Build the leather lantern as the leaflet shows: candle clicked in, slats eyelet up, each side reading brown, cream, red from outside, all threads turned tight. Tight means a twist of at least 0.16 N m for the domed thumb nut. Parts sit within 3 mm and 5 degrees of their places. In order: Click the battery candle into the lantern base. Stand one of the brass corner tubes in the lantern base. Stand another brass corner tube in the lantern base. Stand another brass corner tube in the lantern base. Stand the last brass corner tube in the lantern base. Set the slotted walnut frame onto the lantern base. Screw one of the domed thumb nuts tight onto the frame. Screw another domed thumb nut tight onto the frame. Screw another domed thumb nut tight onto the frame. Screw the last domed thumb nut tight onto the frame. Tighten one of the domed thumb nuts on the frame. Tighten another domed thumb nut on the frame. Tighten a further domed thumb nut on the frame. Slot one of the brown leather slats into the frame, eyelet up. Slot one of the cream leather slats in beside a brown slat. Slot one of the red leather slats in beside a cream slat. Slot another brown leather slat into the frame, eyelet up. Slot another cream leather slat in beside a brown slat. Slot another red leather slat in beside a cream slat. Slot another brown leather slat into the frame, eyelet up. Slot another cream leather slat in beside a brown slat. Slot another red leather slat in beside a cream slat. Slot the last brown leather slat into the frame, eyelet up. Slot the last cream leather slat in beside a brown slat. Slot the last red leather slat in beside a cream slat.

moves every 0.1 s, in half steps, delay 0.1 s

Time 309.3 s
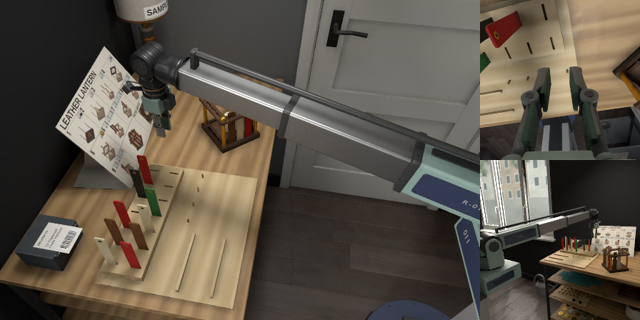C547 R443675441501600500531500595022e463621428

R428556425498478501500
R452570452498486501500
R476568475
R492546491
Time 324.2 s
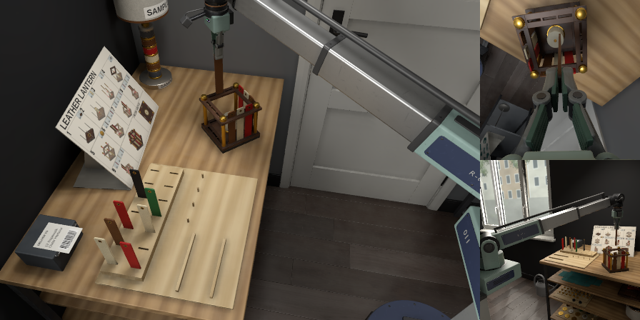C547 R487644500500600499454501589003e505593484

R531546580502488499500
R516554542
R507542515
R501524502501500502500
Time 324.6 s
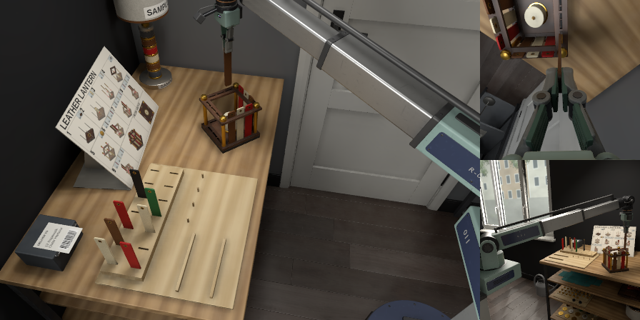C547 R493650515500600499447501585003e510598497

hold
hold
hold
R500502500
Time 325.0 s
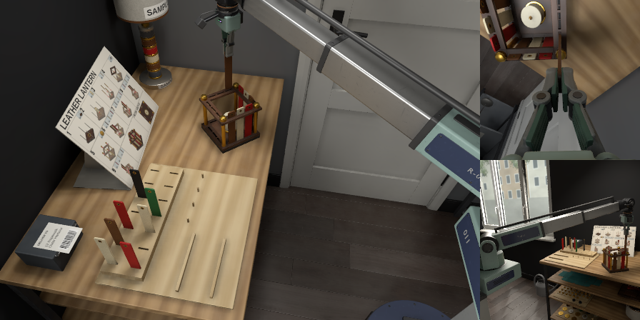C547 R493653515499600500447500585003e510601497

R500504500
R500512500
R498520501
R500540500
R500564500
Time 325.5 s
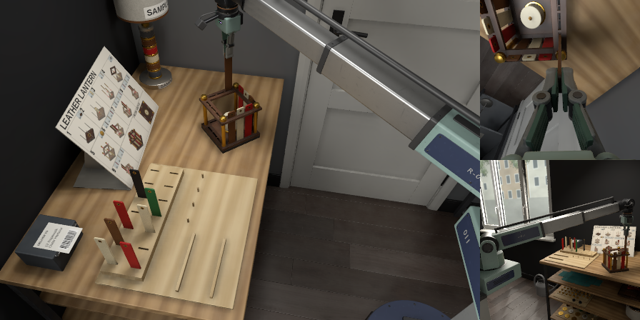C547 R493655515499600500447500585003e510603498

R500596500
R500622500
R500628500
R500622500
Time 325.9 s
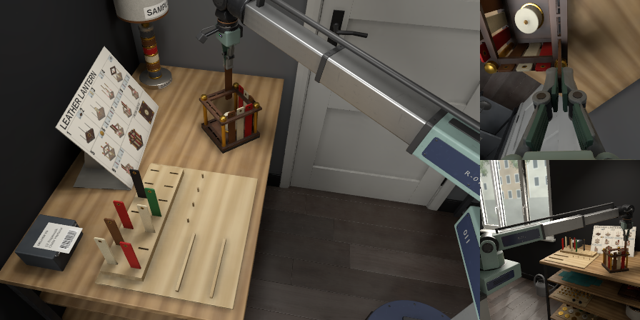C547 R493668515500600500447500585003e510614497

R500598500
R500570500
R500542500
hold
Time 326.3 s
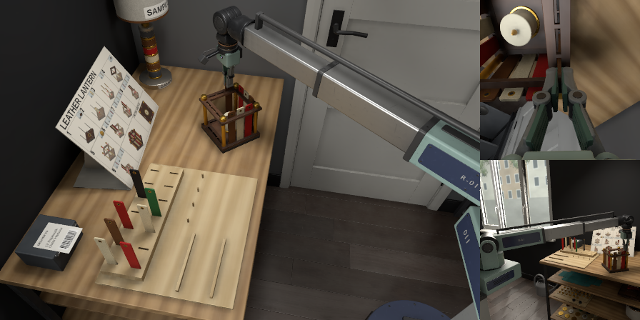C547 R493686515500600500447500585003e511631497

hold
hold
R500506500500500500516
hold
hold
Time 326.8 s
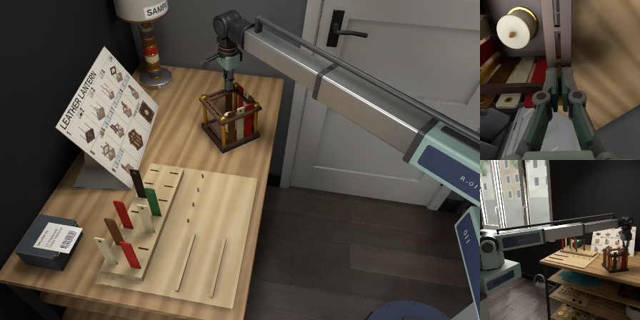C547 R493687515499600500447500585003e510631497

hold
hold
hold
hold
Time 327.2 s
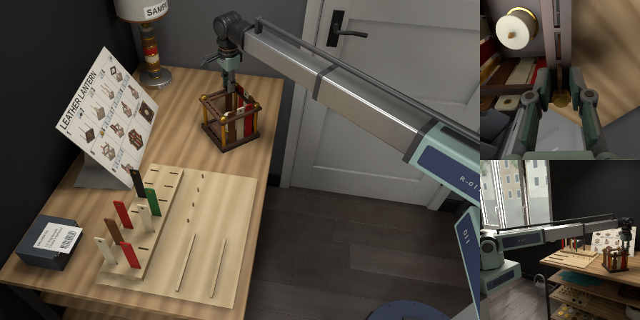C547 R493688515499600500447500585022e511632497

hold
R500474500
R498450494
R486430464500506500500
R470430429500512500500
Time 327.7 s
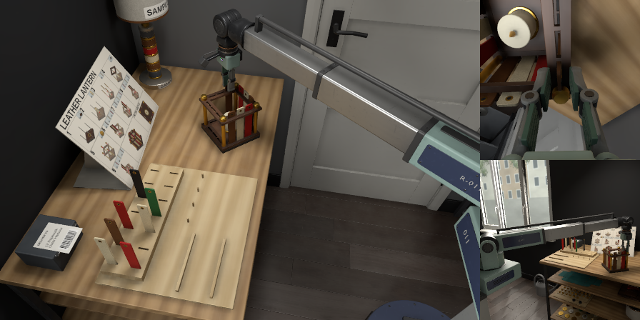C547 R493685515499600500447500585022e511629497

R457448392499518498500
R449470373499520498500
R445486364500522500500
R445496359500522500500
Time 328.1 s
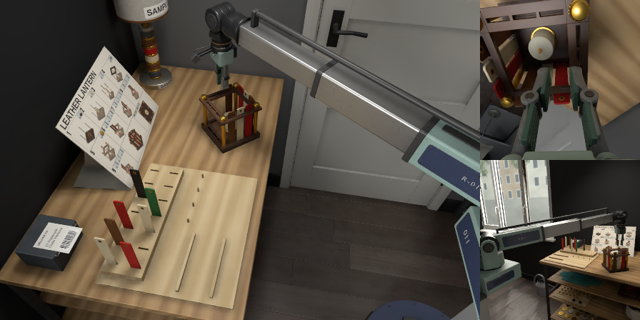C547 R487676501500600500454500589022e506621484

R444498358500524500500
R444500358500524500500
R444500358500524500500
R444500358500522500500
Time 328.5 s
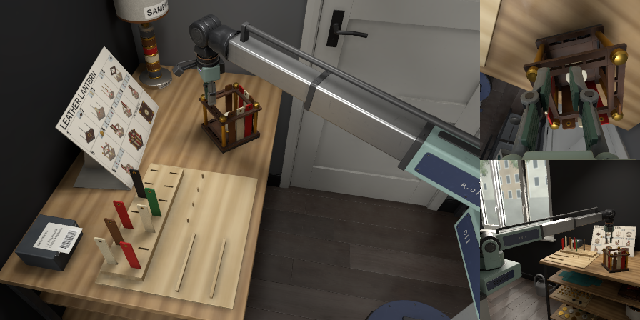C547 R478675479500600500466500594022e498620463

R444500358498522501500
R442500359498522501500
R444500358498524501500
R444500358500524500500
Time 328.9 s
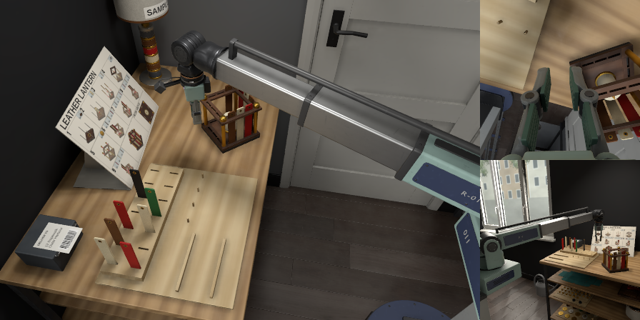C547 R468675453500600500479500598022e488620438

R444500358499524498500
R444500358499522498500
R442500359498522501500
R442500359498522501500
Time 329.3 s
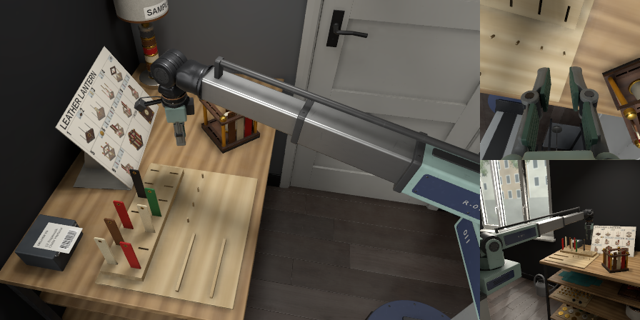C547 R460675433500600500491500600022e482620423

R444500358498524501500
R444500358500524500500
R444502358500524500500
R444508362500522500500
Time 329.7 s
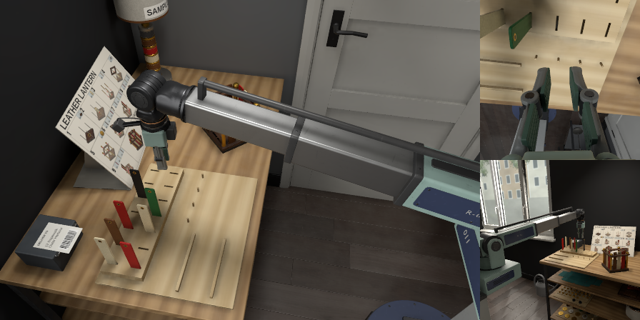C547 R450675411500600500504500600022e474620403

R450532375500520500500
R458554394500516500500
R473570429
R485568462498506501500
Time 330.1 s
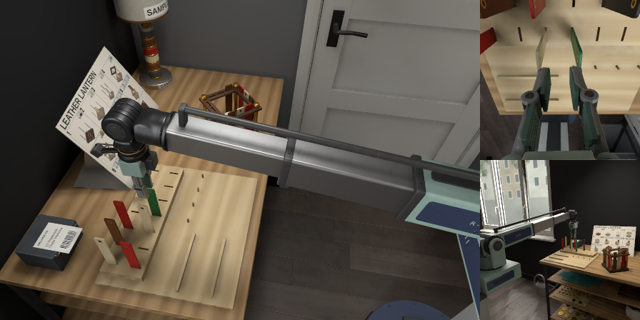C547 R442679390500600501516499599022e466624384

R494548487
R499526498
hold
hold
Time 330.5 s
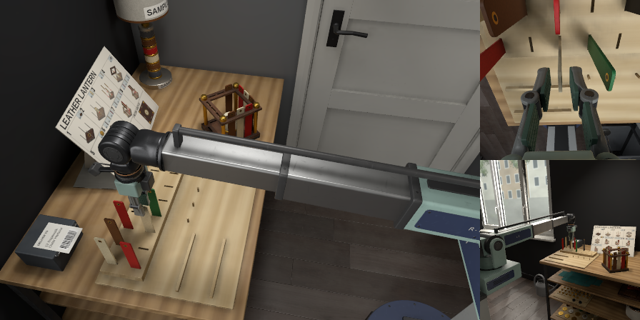C547 R440687385500600500518500598022e464631380

hold
hold
R500500500500500500478
hold
hold
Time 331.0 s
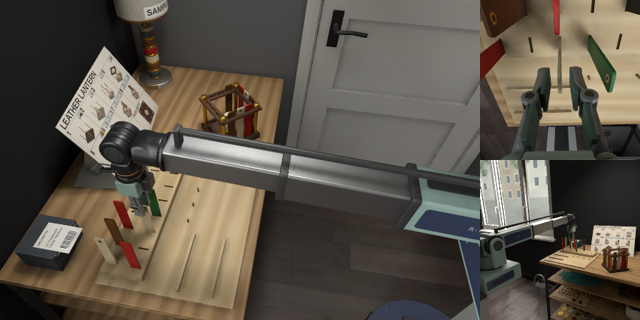C547 R440688385500600500518500598017e464632380

hold
hold
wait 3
R500474500
R500446500
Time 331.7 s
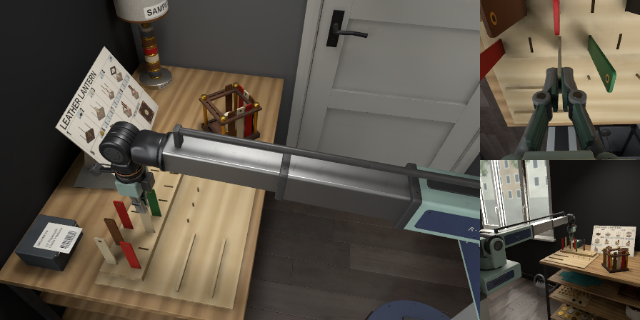C547 R440688385500600500518500598003e464632380

R502404503
R503376508500498500500
R508360519500496500500
R512354533500494500500
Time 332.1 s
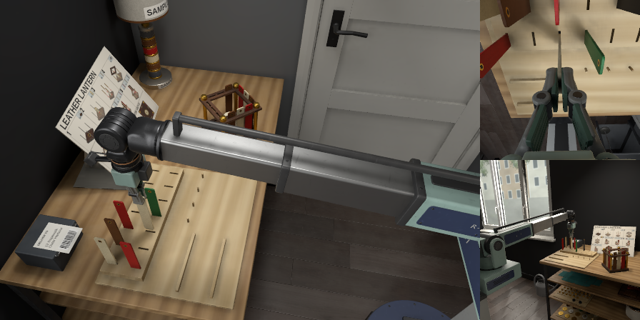C547 R440676386500600500518500598003e465621380

R520364554500492500500
R527376575500488500500
R536404600499484498500
R542430620499480498500
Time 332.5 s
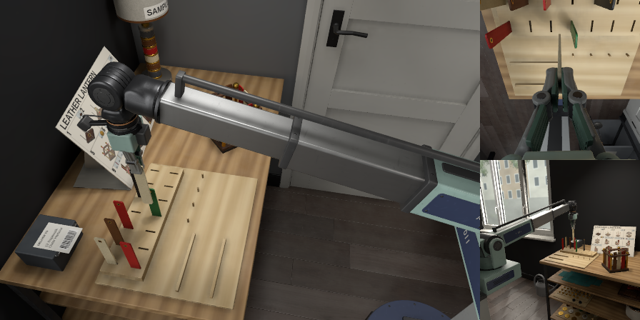C547 R443653393499600500514500599003e467601387

R548460633500476500500
R551480641500476500500
R553494644502476499500
R552500647502476499500
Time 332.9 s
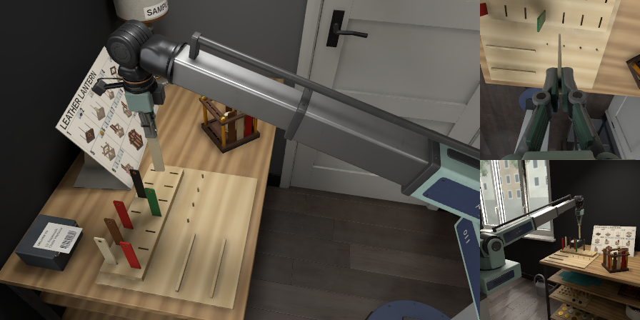C547 R450644413500600499502501600003e473593405

R552500647502476499500
R551500645500476500500
R551500645501476502500
R553502644501474502500
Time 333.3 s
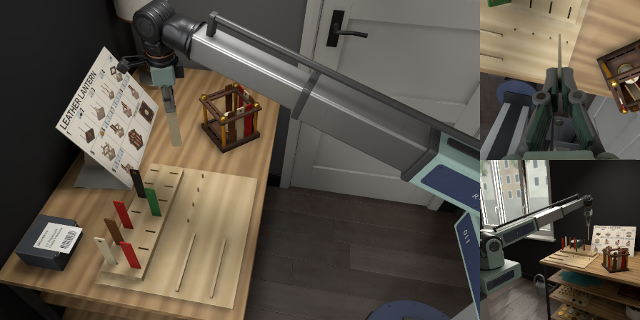C547 R458644436500600499488501599003e480593426

R553502644501474502500
R553502644500474500500
R551502646502476499500
R552502647502476499500
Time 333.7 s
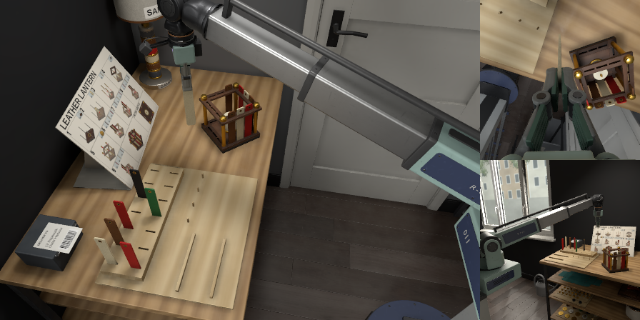C547 R467644460499600499474500597003e488593447

R552500647502476499500
R553500644500476500500
R553500644500476500500
R552502643500476500500
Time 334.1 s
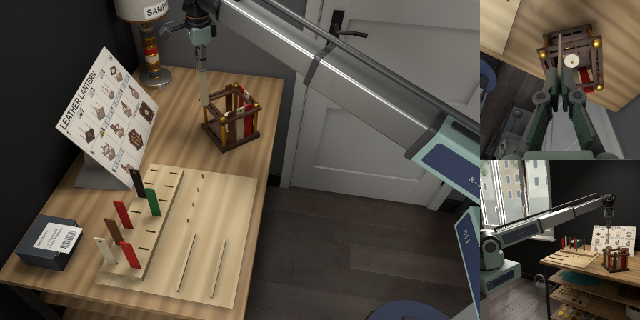C547 R476645483500600500462500592003e495593468

R550514637500476500500
R544528624500480500500
R531546585500486500500
R516554547
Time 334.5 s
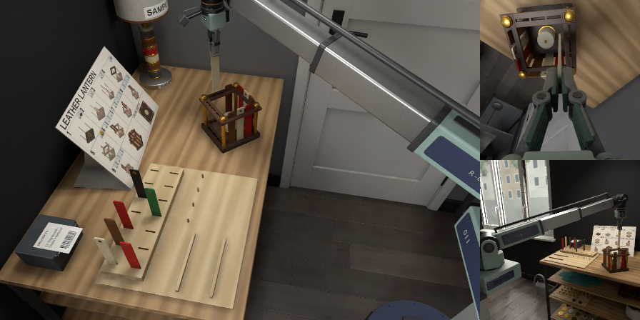C547 R484646505500600499450501586003e502595489

R505544516
hold
hold
hold
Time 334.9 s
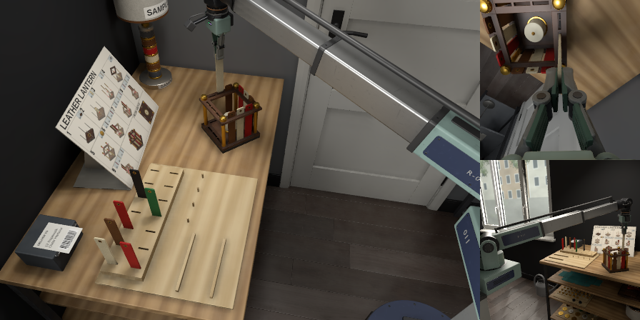C547 R486654511500600499447501585003e503601494

hold
R500502500
R500504500
R500512500
R500520500
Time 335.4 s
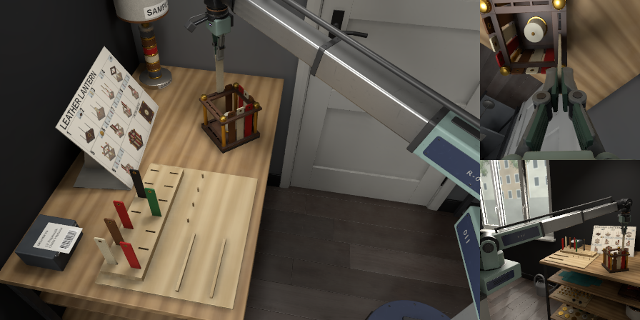C547 R486654511500600499447501585003e503601494

R500540500
R500562500
R500596500
R500620500
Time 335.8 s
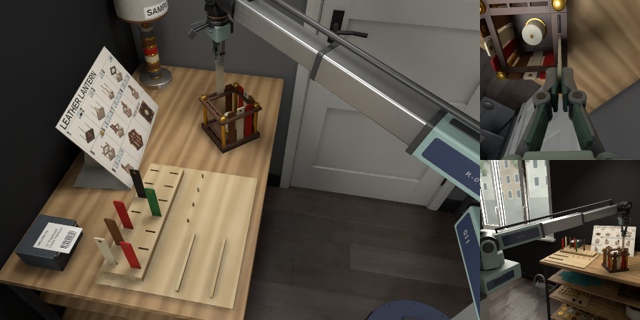C547 R486661511500600499447501585003e504606494

R500630500
R500622500
R500598500
R500570500
